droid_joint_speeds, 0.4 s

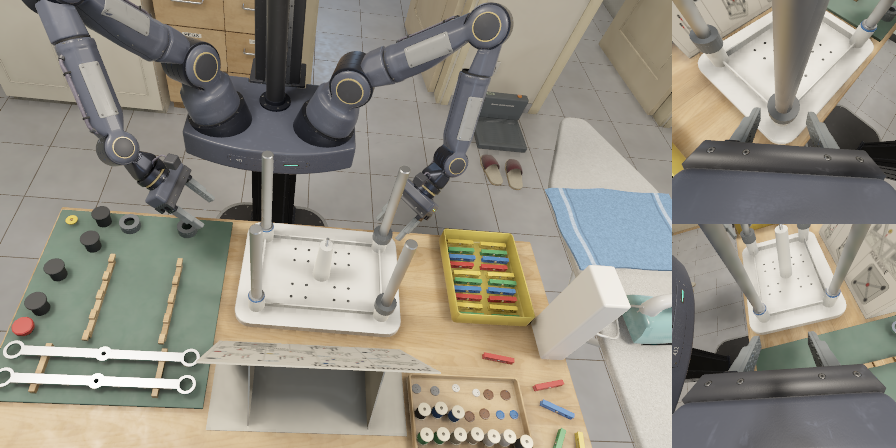R joints 38 32 28 120 20 34 -111, 393 -132 174, 8 71 -70, 99 -16 -5, 68. L joints 76 33 24 122 38 32 -145, 336 328 96, 44 -55 -71, -79 -62 0, 66. Torso joints 581. Base. Camera 1086 64 1061, -61 10 -79, 0 99 13

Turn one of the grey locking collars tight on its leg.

[0.76, 0.36, 0.00, 0.24, -0.04, -0.45, -0.75, 0.38, 0.00, 0.00, 0.00, 0.00, 0.00, 0.01, 0.01, 0.40, 0.000, 0.000, 0.000, 0.000]
